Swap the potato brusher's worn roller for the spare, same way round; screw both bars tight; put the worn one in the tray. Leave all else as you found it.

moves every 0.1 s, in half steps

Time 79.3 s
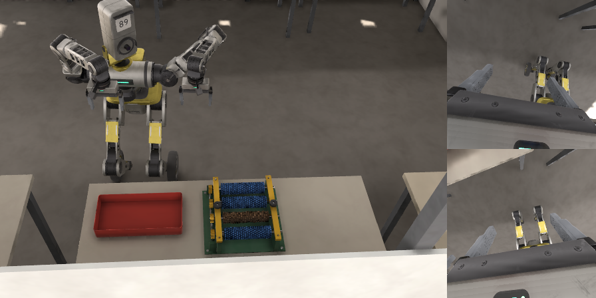C549 R391818576500600500400500501110e343780627 L480834604500600500400500501110e499793672

hold
R500496500 L500496500
R500488500e500488500 L500488500e500488500
R500478500e500476500 L500478500e500476500
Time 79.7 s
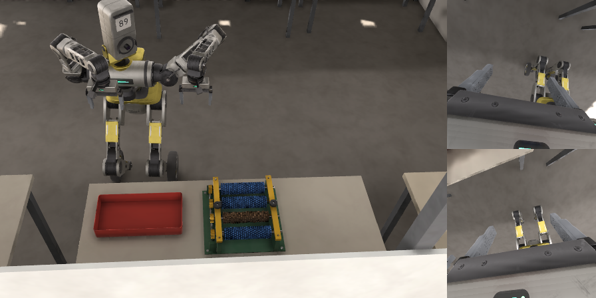C549 R391816576500600500400500501110e343779627 L480832604500600500400500501110e499792672

R500468500e498464499 L500468500e500466500
R500458500e500460500 L500458500e500460500
R500448500e503458499 L500448500e498454499
R500448500e503458499 L500450500e498454499
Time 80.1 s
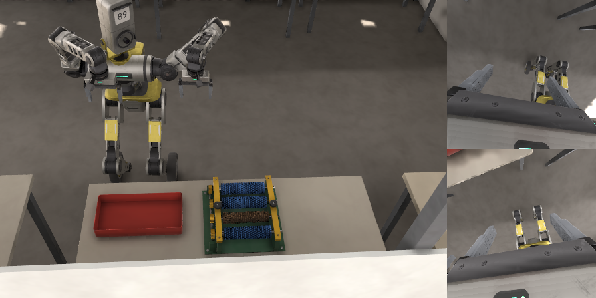C549 R391806576500600500400500501110e343771627 L480822604500600500400500501110e498783672

R500452500e503458499 L500452500e498456499
R500460500e500458500 L500458500e500458500
R500462500e500458500 L500460500e500460500
R500460500e500458500 L500460500e500460500
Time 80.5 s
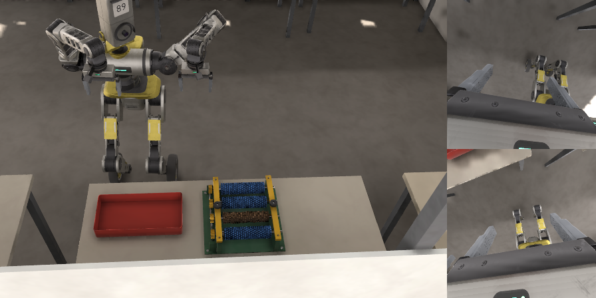C549 R391797576500600500400500501110e344762627 L480813604500600500400500501110e498774672

R500456500e500458500 L500458500e500458500
R500460500e500458500 L500460500e500458500
R500460500e500458500 L500460500e500458500
R500458500e500458500 L500458500e500458500
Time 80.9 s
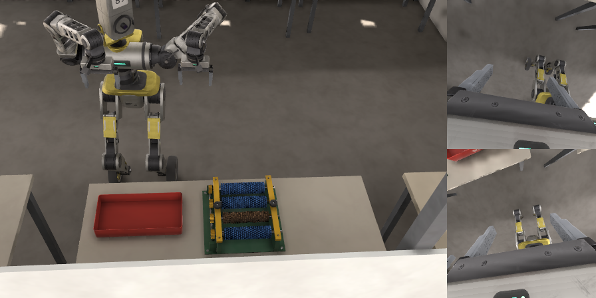C549 R391788576500600500400500501110e344753627 L480804604500600500400500501110e498765672

R500458500e500458500 L500458500e500458500
R500462500e500458500 L500460500e500460500
R500460500e500460500 L500460500e500460500
R500460500e500460500 L500460500e500460500
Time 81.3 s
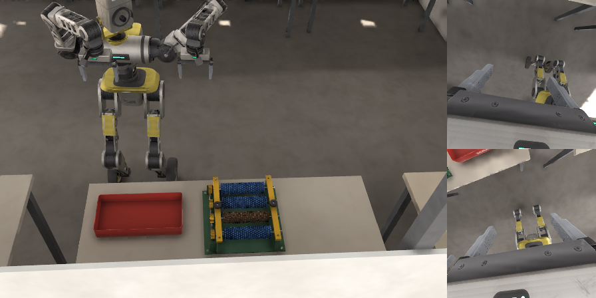C549 R391779576500600500400500501110e344744627 L480795604500600500400500501110e498756672

R500460500e500460500 L500460500e500460500
R500460500e500460500 L500460500e500460500
R500464500e498460499 L500464500e502462501
R500474500e496458501 L500474500e504464499
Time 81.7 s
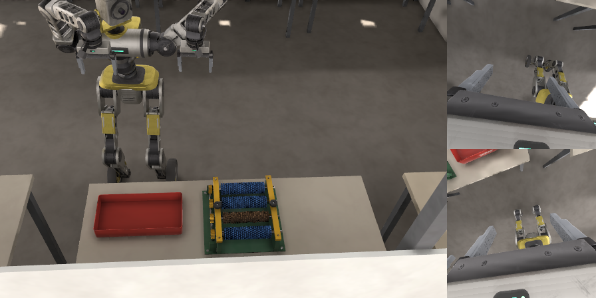C549 R391771576500600500400500501110e344736627 L480787604500600500400500501110e498748672

R500486500e496472501 L500486500e504478499
hold
hold
hold
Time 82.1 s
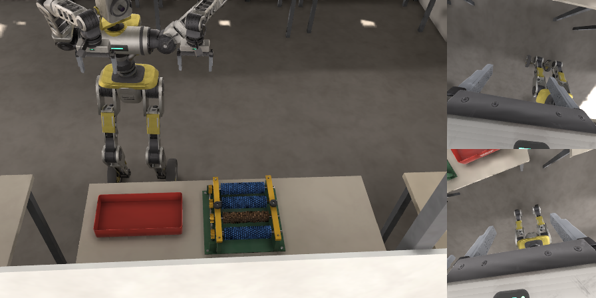C549 R391770576500600500400500501110e343732627 L480786604500600500400500501110e499745672

R500498500
hold
B500500502
B500500508
B500500517
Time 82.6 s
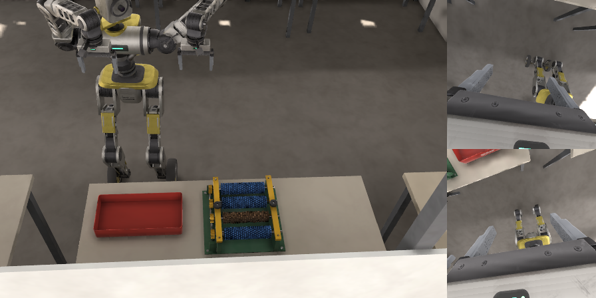C549 R393770576500600500400500499110e343732626 L481786605500600500400500499110e499745673

B500500527
R502500501 L502500501 B500500537
B500500546
B500500554
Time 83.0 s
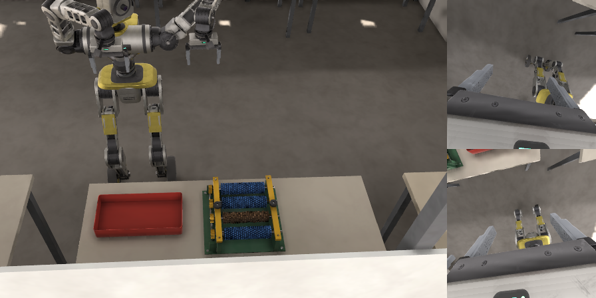C549 R405770577500600500401500487110e349732622 L489786616500600500401500487110e499745684

R502498501 L501500503 B500500561
B500500567
B500500572
R500500500 B500500576
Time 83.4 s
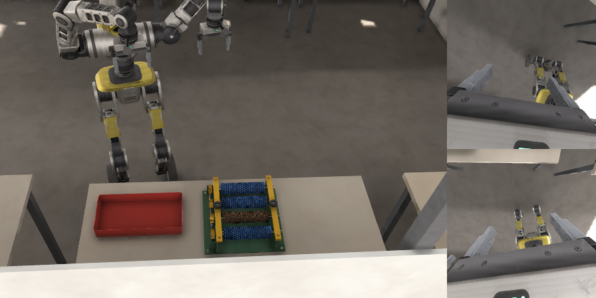C549 R425770582500600500406500467110e361732615 L500786638500600500406500467110e495745706

B499500579
B499500581
B500500582
B500500581
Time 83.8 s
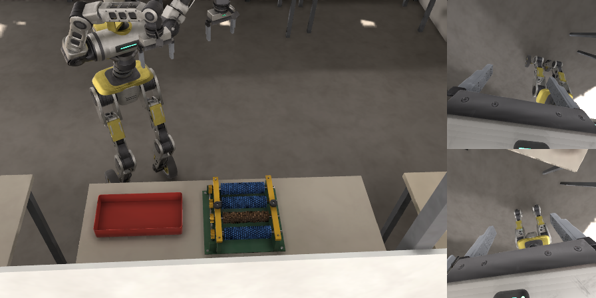C549 R447770594500600500416500445110e377732610 L505786666500600500416500445110e485745731

B500500579
B500500575
B500500571
B500500565
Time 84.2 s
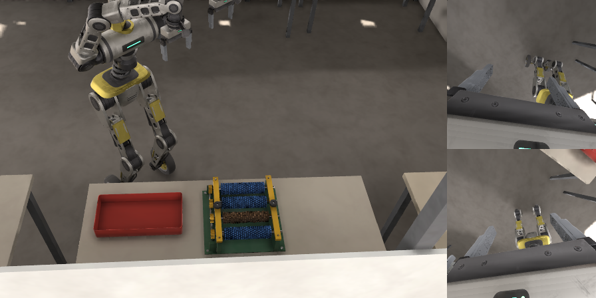C549 R464770609500600500430500428110e392732609 L505786692500600500430500428110e470745751

B500500559
B500500551
B500500543
L501500498 B500500534
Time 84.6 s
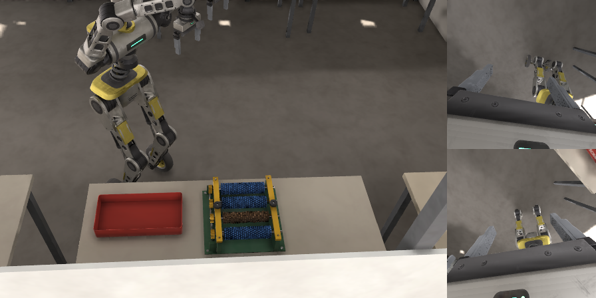C549 R473770620500600500442500419110e403732610 L501786709500600500442500419110e458745763

B500500525
R499500497 B500500515
L501500498
B505500502
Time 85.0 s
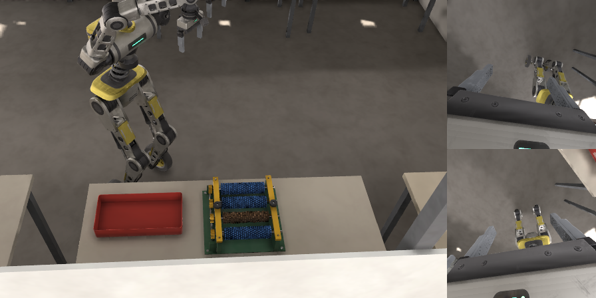C549 R475770623500600500445500417110e406732611 L500786713500600500445500417110e453745766

B514500503
L503500499 B524500505
B533500507
B541500509
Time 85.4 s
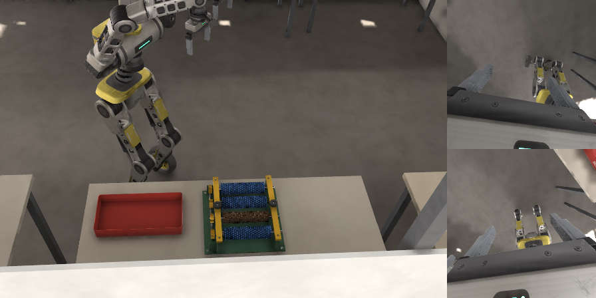C549 R485770619500600500446500416110e414732606 L509786709500600500446500416110e460745762

L501500498 B548501510
B555501511
B560501513
B565500514
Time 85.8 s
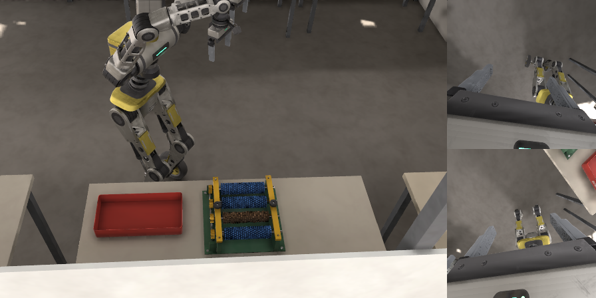C549 R508770609500600500449500414110e436732594 L528786700500600500449500414110e476745752

B568501514
B569501514
B570501515
B569501515
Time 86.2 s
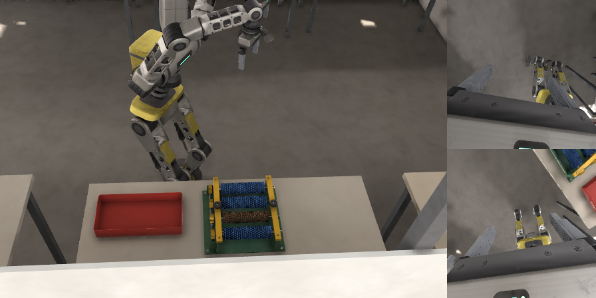C549 R536770598500600500453500412110e465732581 L553786690500600500453500412110e498745740

B567501514
B564501514
B560501513
B554500511
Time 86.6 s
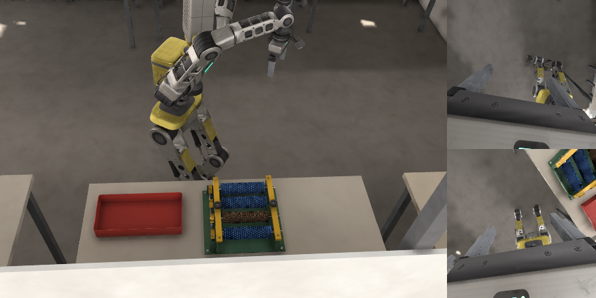C549 R562770590500600500457500410110e493732569 L575786682500600500457500410110e519745729

B547500510
B539500509
B531501507
B523500504
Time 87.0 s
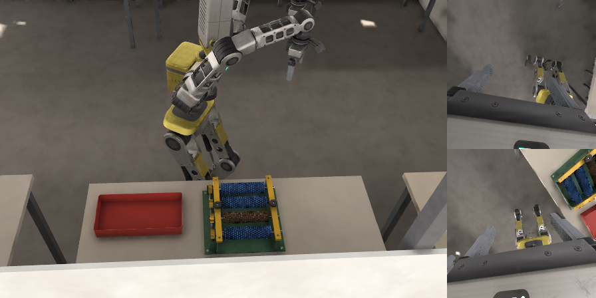C549 R578770585500600500459500409110e510732562 L588786678500600500459500409110e532745723

B514500502
hold
B501500494
B503500485
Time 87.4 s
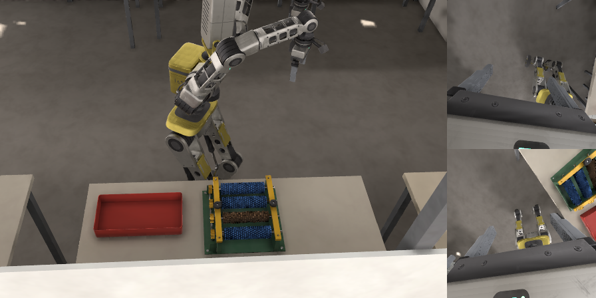C549 R579769584500600500458500409110e514732560 L591786676500600500458500409110e536745721

B508500475
R504502495 B511500466
B514499457
L501500498 B516499449
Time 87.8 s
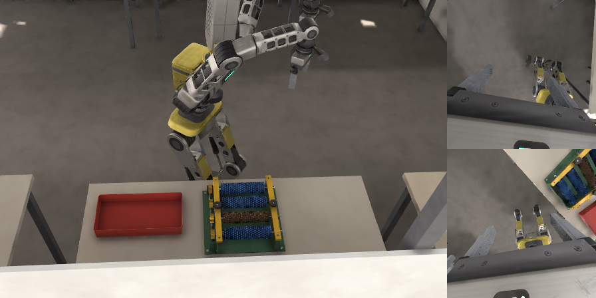C549 R579770571500600500448500414110e511732556 L600786662500600500448500414110e549745714

R499500497 B518499442
B519499436
B521499430
B522499425
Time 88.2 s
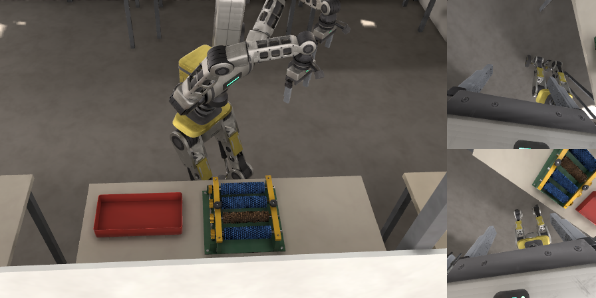C549 R574770549500600500432500426110e505732549 L613786634500600500432500426110e572745696

L499500497 B523498422
B524498420
R498500499 B525498418
B525498418
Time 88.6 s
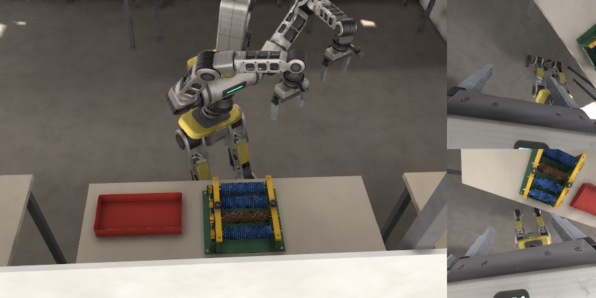C549 R562770525500600500417500445110e495732541 L621786597500600500417500445110e596745669

B524498419
B523498421
B523499424
B522499429
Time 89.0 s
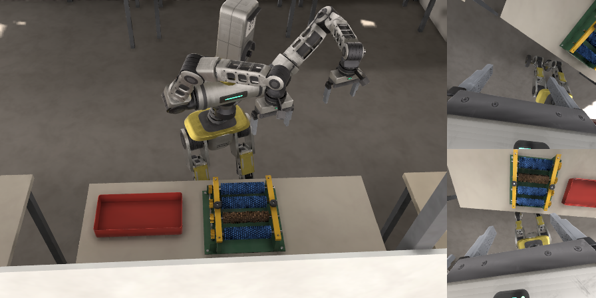C549 R546770505500600500406500466110e484732536 L620786562500600500406500466110e612745636

B520499434
B517499441
L499498502 B515499448
B513499456
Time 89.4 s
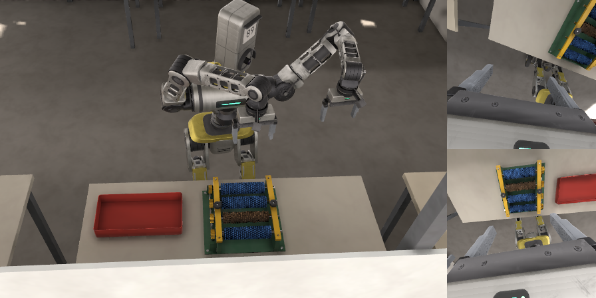C549 R531770493500600500402500482110e475732534 L614786536500600500402500482110e619745609

R502500501 B511500464
L501500503 B508500473
B505500482
R501500503 B502500492
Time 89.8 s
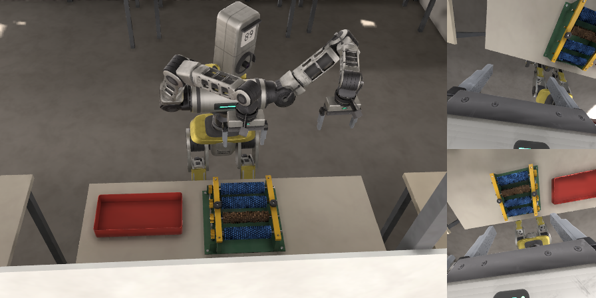C549 R525770489500600500401500490110e471732534 L610786526500600500401500490110e621745597

hold
hold
B503500500
B511500499
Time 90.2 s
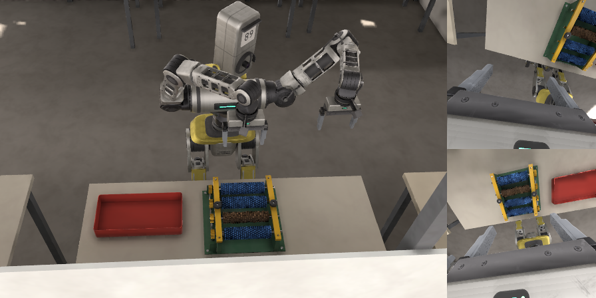C549 R525770488500600500401500490110e471732534 L610786526500600500401500490110e621745596

B520500499
B521500500
B512500500
hold
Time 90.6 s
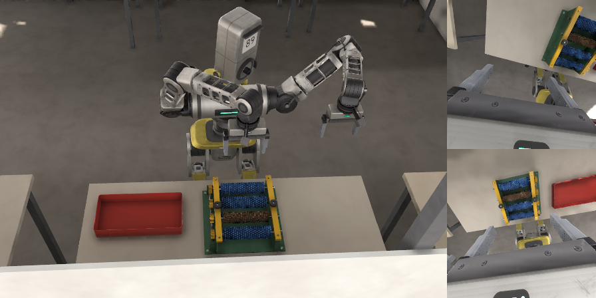C549 R525770480500600500401500490110e472732526 L611786518500600500401500490110e622745589

hold
hold
hold
hold
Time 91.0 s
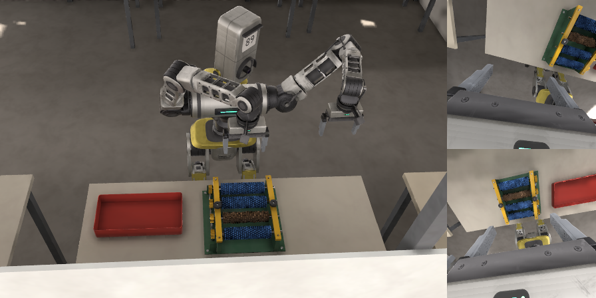C549 R525770482500600500401500490110e472732527 L611786519500600500401500490110e622745589

hold
R497508501500514500460
R496518501500530500460e484502492
R493532502500556500460e468506482
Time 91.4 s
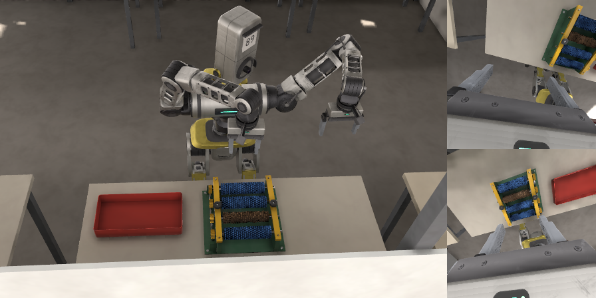C549 R525772482500600500400500505059e470732526 L611786519500600500401500490110e622745589

R488546504500578500474e462506480
R485556505500594500500e462504487
R485560505500602500500e464506487
R485560505500606500500e467508484
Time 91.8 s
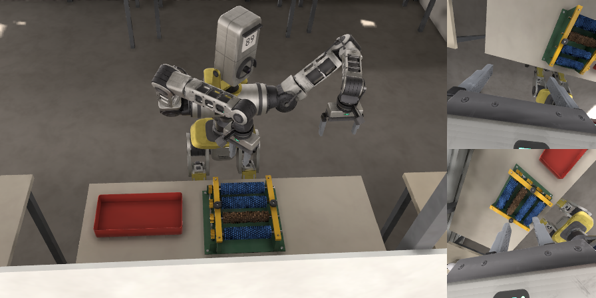C549 R522785483500600500427500569044e462733523 L611786519500600500401500490110e622745589

R485560505500608500500e470508488
R485562505500608500500e474506489
R485562505500606500500e478506490
R485560505500606500500e483506494
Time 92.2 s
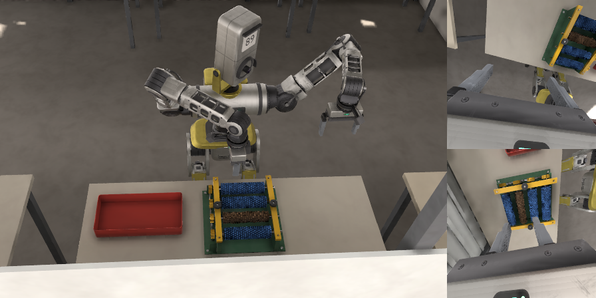C549 R519798484500600500497500600044e457735520 L611786519500600500401500490110e622745589

R485560505500608500500e487506495
R485560507498608499500e488506492
R485562507500608500500e489508490
R485562505500606500500e490512486
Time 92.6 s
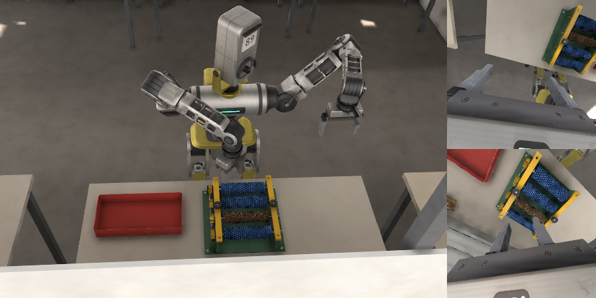C549 R516810486500600500562500578044e454736519 L611786519500600500401500490110e622745589

R485562505500606500500e494510487
R485560505500606500500e495512485
R485560505500608500500e496512486
R485562505500608500500e497514484
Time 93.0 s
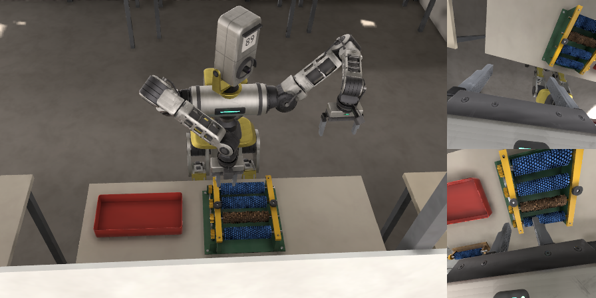C549 R512825487500600500600500501044e453739515 L611786519500600500401500490110e622745589

R485562505500606500500e498516482
R485562505500606500500e494524475
R485560505500608500500e491528471
R483560505500608500500e487532470
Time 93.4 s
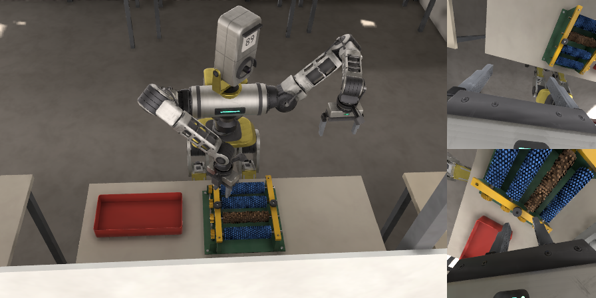C549 R509838488500600500571500430044e452744510 L611786519500600500401500490110e622745589

R485560505500606500500e499524478
R487558506500600500500e520508492
R487552506500590500500
R490536503500568500500
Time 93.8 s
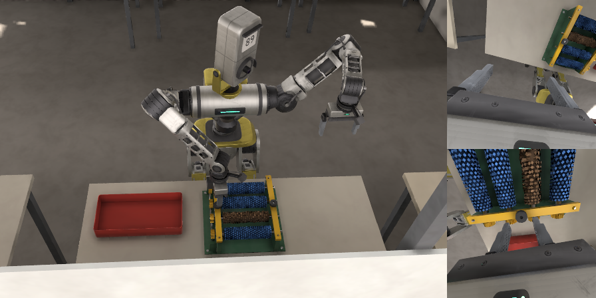C549 R506850489500600500510500400044e455746508 L611786519500600500401500490110e622745589

R493522502500542500500e530490506
R497510501500520500500
hold
R500500500
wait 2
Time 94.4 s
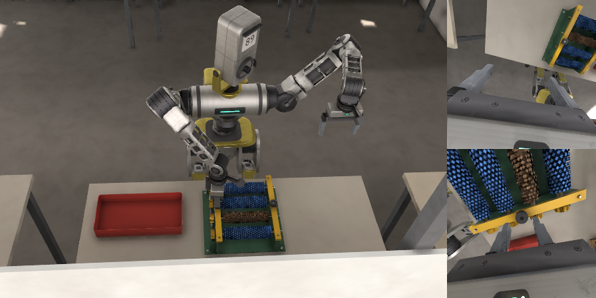C549 R506852489500600500496500400044e459745509 L611786519500600500401500490110e622745589

L502502501
L508506503499502502500
L517512506498506506500
L525520507497510508500e520528515
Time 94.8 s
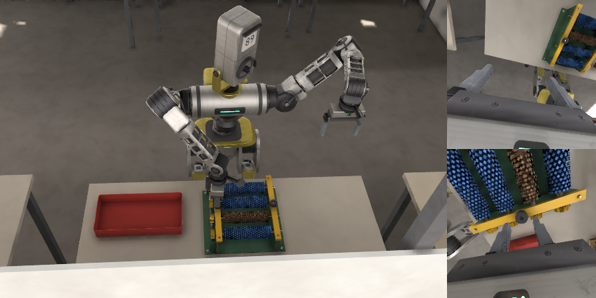C549 R505852489501600500496500400044e459745509 L613788520497600499400497493110e624747590

L529530508494514511500e523536519
L531540509493520513500e531548519
L532550507493524514500e537560515
L527562503493530514500e539570509
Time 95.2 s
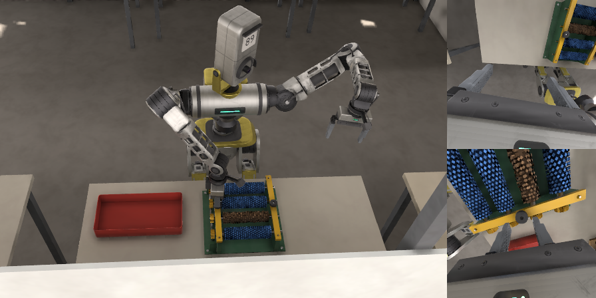C549 R506852489501600500496500400044e459745509 L620797521487599495401487509110e630757594

L518572498492536516500
L506578489490544516500
L492584480488550515500e538590482
L476588472487558514500e535594466
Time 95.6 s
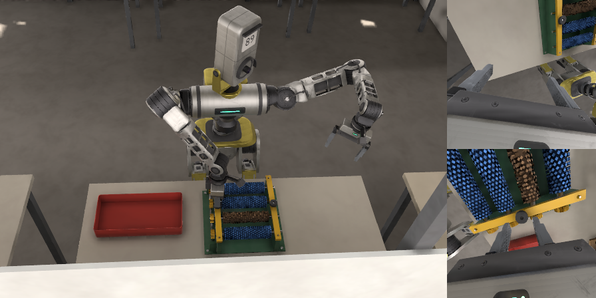C549 R506852489501600500496500400044e459745509 L620815518473596494412478543110e639775593

L459586465485566514500e529592453
L443580457483572511500e522584436
L428574451481576506500
Re502500501 L415566451480580503500e506564415
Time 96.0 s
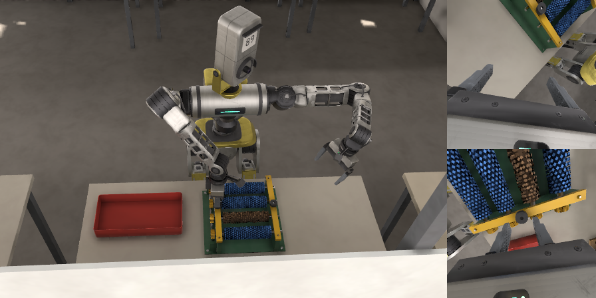C549 R506852489500600500496500400044e459745509 L606832509464593500450481584110e644793580

L408554453479584499500e499554406
L405542456478586497500e491532399
L407538463479586493500e483520403
L414528468477584488500e476508405
